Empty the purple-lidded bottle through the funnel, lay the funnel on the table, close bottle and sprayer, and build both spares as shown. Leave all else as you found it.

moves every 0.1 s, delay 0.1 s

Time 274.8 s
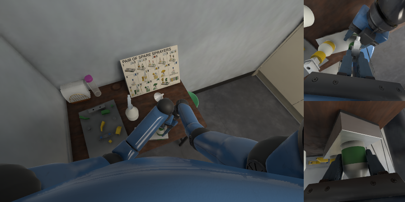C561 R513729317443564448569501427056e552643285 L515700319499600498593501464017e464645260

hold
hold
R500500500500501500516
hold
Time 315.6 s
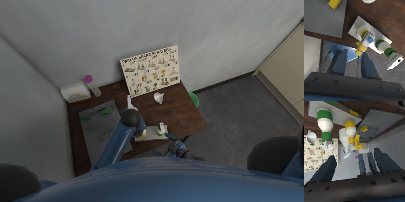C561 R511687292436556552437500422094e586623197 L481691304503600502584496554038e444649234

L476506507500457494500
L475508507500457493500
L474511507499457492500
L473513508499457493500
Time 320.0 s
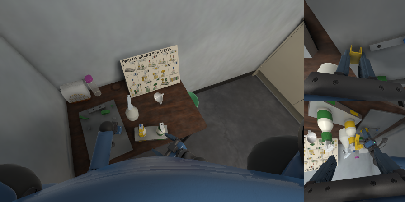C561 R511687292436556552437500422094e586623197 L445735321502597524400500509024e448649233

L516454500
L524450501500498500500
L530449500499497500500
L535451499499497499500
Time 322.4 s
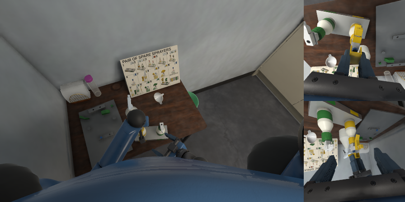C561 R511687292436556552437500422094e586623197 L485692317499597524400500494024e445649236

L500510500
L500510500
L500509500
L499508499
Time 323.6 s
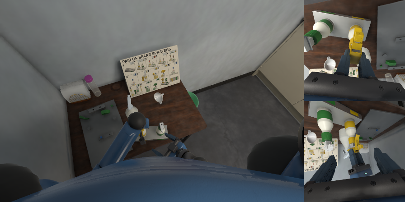C561 R511687292436556552437500422094e586623197 L485698318499597524400500494024e444649236

hold
hold
hold
hold
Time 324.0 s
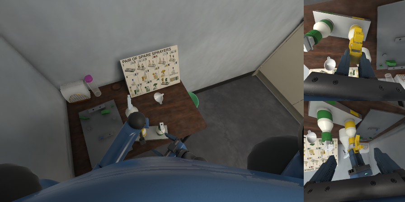C561 R511687292436556552437500423094e586623197 L485698318499597524400500494024e444649236

L500500500
hold
hold
L500501499
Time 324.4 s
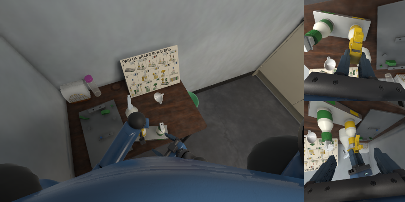C561 R511687292436556552437500422094e586623197 L485698318499597524400500494024e444649236

L500501499500500501515
L500500500500500501511
L500500500500500500500
hold
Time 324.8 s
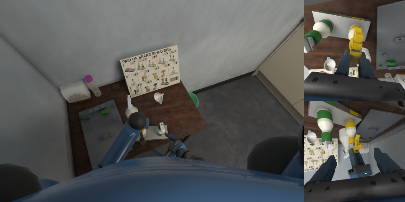C561 R511687292436556552437500422094e586623197 L485698317498597524400499494031e444649236

L499499500
L500497500
L500495499
L500492498
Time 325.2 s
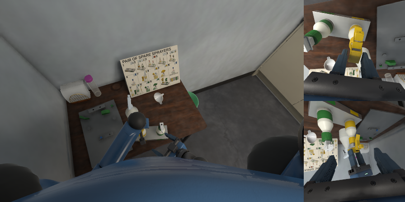C561 R511687292436556552437500422094e586623197 L485698317498597524400500494035e444649236

L499488497500501500500
L496485496499503500500
L491485496498505501503
L481489497496510502500
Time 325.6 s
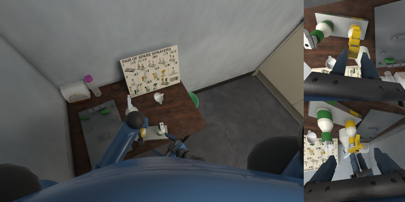C561 R511687292436556552437500422094e586623197 L484692316499597523400500497035e444649235

L469495498494514502495
L456503500493517503500
L447511500493518504490
L443518499493519503500
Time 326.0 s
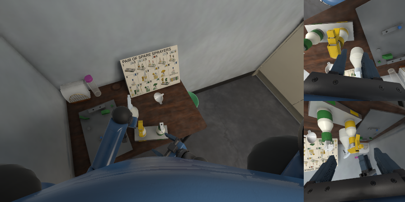C561 R511687292436556552437500422094e586623197 L468691315500599514402497520037e444649233

L441523498494519503500
L441528496495519502500
L442532495495519502500
L445536494496520502500
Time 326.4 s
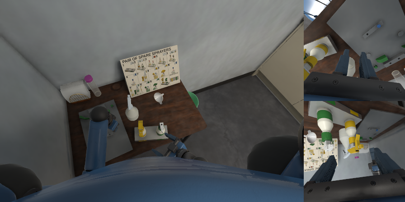C561 R511687292436556552437500422094e586623197 L443702313501600505412498547028e447649231

L448540494497521501500
L457540494498520501500
L467536494499518502500
L478527496499513502500
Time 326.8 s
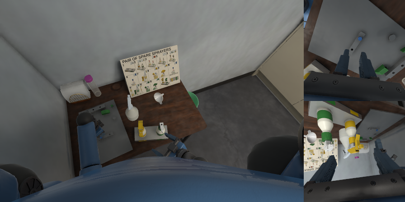C561 R511687292436556552437500422094e586623197 L423719311501600501430500572028e449649235

L488518497499509501500
L495509499
hold
L500500500500500501500
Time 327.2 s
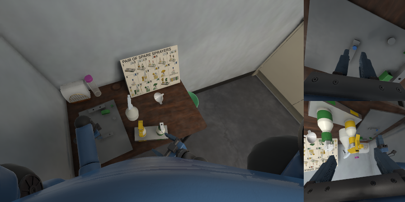C561 R511687292436556552437500422094e586623197 L418726310501600500439501579028e448649238

hold
hold
L500503500
L500506500
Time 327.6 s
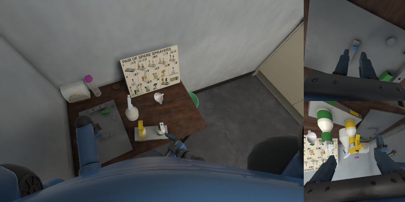C561 R511687292436556552437500422094e586623197 L418726310500600500439500579028e448649238

L499511500501501500500
L499515500
L500517500500501500500
L500518500
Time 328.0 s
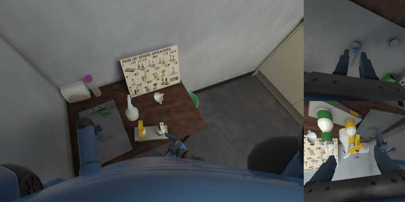C561 R511687292436556552437500422094e586623197 L417732309500600500440500580028e448649239

L500515500
L500511500
L500506500
L500503500
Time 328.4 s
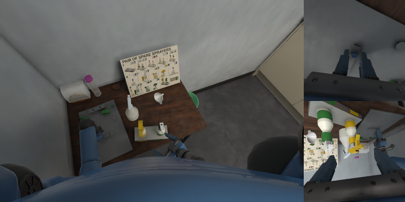C561 R511687292436556552437500423094e586623197 L418738309500600500440500580028e447649241

L500501500
hold
L500500500500500500481
hold
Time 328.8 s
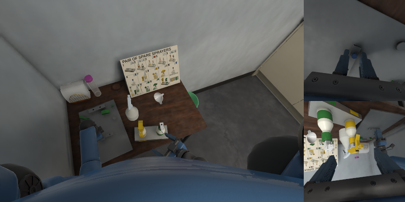C561 R511687292436556552437500422094e586623197 L417738310500600500440500580028e447649242

hold
hold
hold
hold
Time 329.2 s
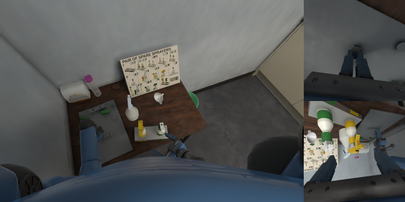C561 R511687292436556552437500422094e586623197 L417738310500600500440500580013e447649242

L500500500500500500496
hold
hold
L500496500
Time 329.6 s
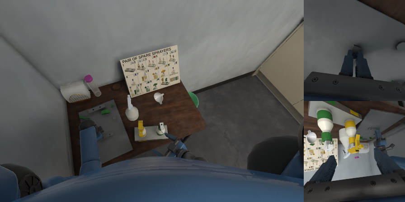C561 R511687292436556552437500422094e586623197 L417738310500600500440500580012e447649242

L500492500500501500500
L501483501500503500500
L503473504500507500500
L508464510500514500500
